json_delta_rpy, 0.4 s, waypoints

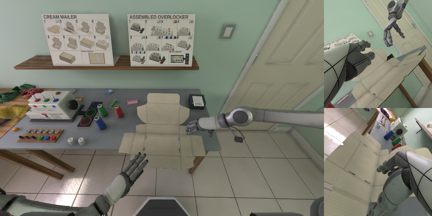R 463 -201 901, 15 5 -99, 18 98 8, 104, tips 9 -11 133, 24 108 136, 6 113 135, -12 114 131. L 277 113 836, 54 -45 -71, -55 45 -70, 39, tips 30 -105 101, 29 -155 104, 4 -165 110, -19 -157 105. Base. Head 0 46. Camera 134 0 1448, 69 0 -72, 0 -100 0

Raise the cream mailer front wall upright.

{"right": {"thumb": {"thumb_x": 0.4, "thumb_y": -0.1, "thumb_z": 0.2}, "index": {"index_x": 0.3, "index_y": 5.1, "index_z": -1.9}, "middle": {"middle_x": -0.1, "middle_y": -0.2, "middle_z": 0.2}, "ring": {"ring_x": 0.1, "ring_y": -0.6, "ring_z": 0.2}}, "left": {"position": {"x": 0.1, "y": -0.1, "z": -0.1}, "grip": 0.95, "thumb": {"thumb_x": -20.4, "thumb_y": 106.0, "thumb_z": 33.8}, "index": {"index_x": -4.1, "index_y": 37.9, "index_z": 28.9}, "middle": {"middle_x": 1.9, "middle_y": 42.4, "middle_z": 24.1}, "ring": {"ring_x": 5.8, "ring_y": 31.5, "ring_z": 22.5}}}
